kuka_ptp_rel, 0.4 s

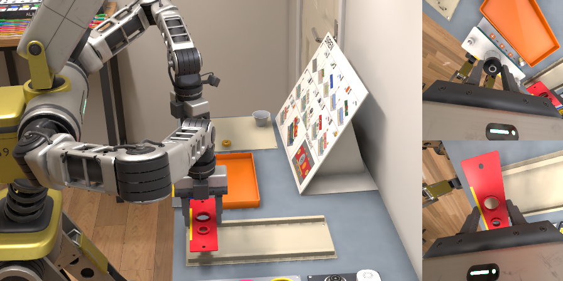R joints 110 48 -113 124 -84 76 -14, 355 -171 60, 0 0 -100, 100 -6 0, 57. L joints 116 33 -108 119 -72 77 -73, 349 94 114, 0 0 -100, 45 -90 0, 39. Torso joints 372. Base. Camera 306 -1413 912, 5 88 -47, 100 -8 -5

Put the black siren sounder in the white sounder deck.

R: GRIP(49.9)
L: PTP_REL {A1 -0.46, A2 0.06, A3 -0.36, A4 0.32, A5 -0.70, A6 -0.44, A7 0.27}
L: GRIP(32.7)
